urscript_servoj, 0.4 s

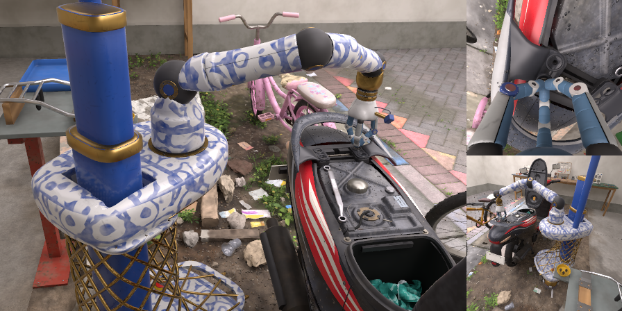R joints 65 68 61 78 -60 69 -136, 532 -299 56, 0 0 -100, -74 68 0, 0, tips 0 -7 143, 7 4 143, -7 4 143. Torso joints 478. Base. Camera -696 -799 705, 68 55 -49, 64 -77 3
servoj([1.1365, 1.1900, 1.0659, 1.3586, -1.0552, 1.2004, -2.3756])
rq_move(255)
set_thumb([0.000, -0.007, 0.143])
set_index([0.007, 0.004, 0.143])
set_middle([-0.007, 0.004, 0.143])
set_torso([0.478])
set_base([0.000, 0.000, 0.0000])

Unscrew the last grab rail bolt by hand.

servoj([1.1353, 1.1902, 1.0637, 1.3571, -1.0540, 1.1996, -2.3675])
rq_move(217)
set_thumb([0.000, -0.018, 0.146])
set_index([0.016, 0.009, 0.146])
set_middle([-0.016, 0.009, 0.146])
set_base([0.000, 0.000, 0.0003])
